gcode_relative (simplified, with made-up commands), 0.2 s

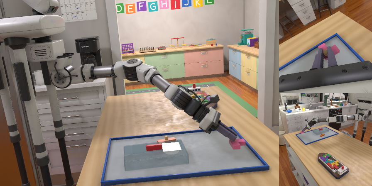R 934 -445 88, 74 -30 -60, -38 -93 0, 12. Base. Camera 639 -1359 525, -2 97 -26, 100 0 -9

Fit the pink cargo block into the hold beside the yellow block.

G91 G1 X-0.8 Y44.9 Z8.0 A0.6 B1.5 C0.0 S0.0
